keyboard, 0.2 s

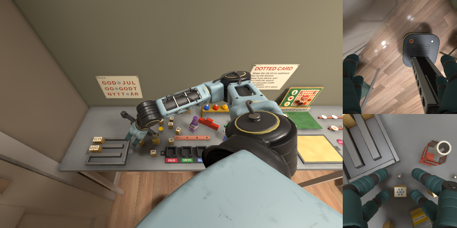R -158 519 309, -40 90 18, 42 0 91, 33, tips 19 -25 131, 19 25 131, -19 24 131, -19 -24 131. L -345 298 -100, 0 100 0, 70 0 71, 112, tips 19 66 131, 19 -66 131, -19 -66 131, -19 66 131. Base. Head -46 50. Camera 595, 0 77 64, 100 0 0

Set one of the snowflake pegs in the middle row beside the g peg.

R> a1 f6 x1
